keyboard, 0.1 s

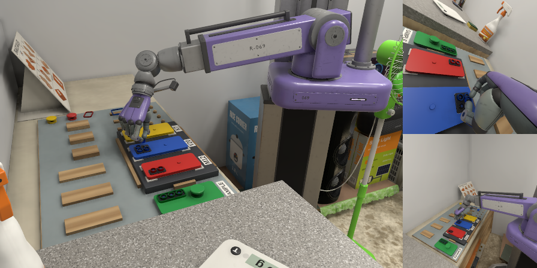R -174 461 860, 0 100 -1, -28 -1 -96, 0, tips 18 35 104, 19 59 104, 7 33 73, -8 29 66, -17 31 59. Base. Camera 526, 0 45 89, 100 0 0

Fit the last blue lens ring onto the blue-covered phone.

> d1 f5 w1 e1
